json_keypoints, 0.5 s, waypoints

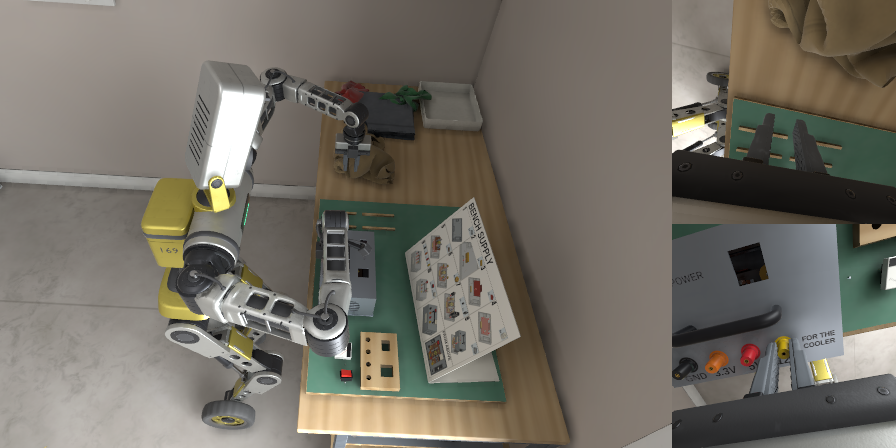R 336 -38 948, 1 0 -100, -1 -100 0, 13. L 385 374 964, 0 0 -100, 100 0 0, 23. Base. Camera 310 -742 1988, 2 64 -76, 100 3 5
{"right": {"points": [334.8, -37.6, 1068.2, 336.0, -21.2, 948.2, 335.8, -54.5, 948.3]}, "left": {"points": [385.3, 374.4, 1084.1, 407.1, 374.3, 964.1, 363.6, 374.4, 964.1]}, "base": [0.0, 0.0, 0.000]}

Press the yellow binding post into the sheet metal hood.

{"right": {"points": [336.0, -37.6, 1068.2, 336.1, -14.8, 948.2, 335.9, -61.1, 948.3]}, "left": {"points": [386.4, 374.7, 1083.7, 408.0, 374.6, 963.7, 364.5, 374.7, 963.8]}, "base": [0.0, 0.1, 0.000]}
